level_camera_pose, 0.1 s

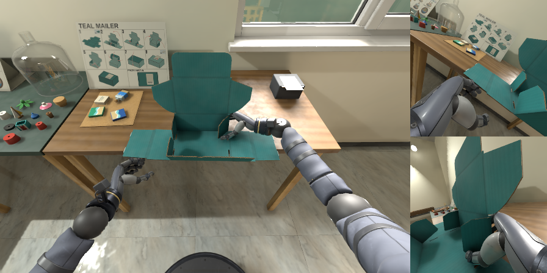R 56 494 470, -84 50 -21, -44 -40 81, 58, tips 20 11 125, 21 84 125, 4 83 125, -13 77 122, -27 80 110. L -211 531 319, 68 44 59, 65 0 -76, 50, tips 15 -14 124, 21 -79 125, 4 -79 125, -13 -80 121, -28 -82 109. Base. Head 0 49. Camera 1299, 0 75 66, 100 0 0
R514623368416550479456460581058t500500500i500500500m500500500r500500500l500500500 L447633330568544559565500424050t500500500i500500500m500500500r500500500l500500500 B500500500 E500500

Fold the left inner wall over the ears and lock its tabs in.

R514624367416550479456460581059t495497499i500498500l500501499 L448625332571543556562500421057t500504500i500496500m500497500r500497500l501497500
